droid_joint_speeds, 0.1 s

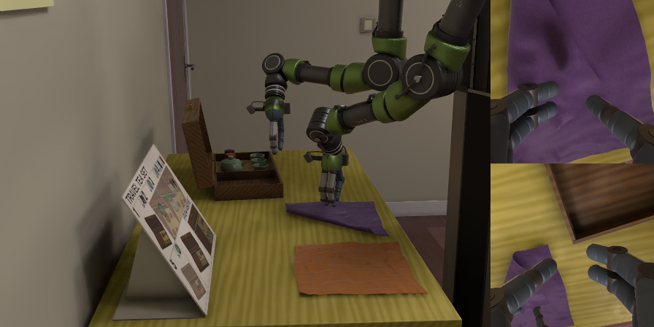R joints 50 -6 100 39 -109 75, 334 -421 161, 0 0 -100, -45 -90 0, 29, tips 0 -24 145, 12 22 147, -12 23 147. L joints -64 17 53 43 -64 89, 230 -232 46, 0 1 -100, -73 -68 0, 27, tips 0 22 145, 12 -21 146, -12 -21 147. Torso joints 829. Base. Camera 907 1259 619, -26 -92 -27, -96 28 -3

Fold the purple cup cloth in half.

[0.00, 0.00, 0.00, 0.00, 0.00, 0.00, 0.77, 0.000, 0.000, 0.000, 0.000, 0.000, 0.000, 0.000, 0.000, 0.000, 0.01, 0.10, -0.33, 0.14, 0.20, -0.26, 0.79, 0.000, 0.000, 0.000, 0.000, 0.000, 0.000, 0.000, 0.000, 0.000, 0.000, 0.000, 0.000, 0.00]
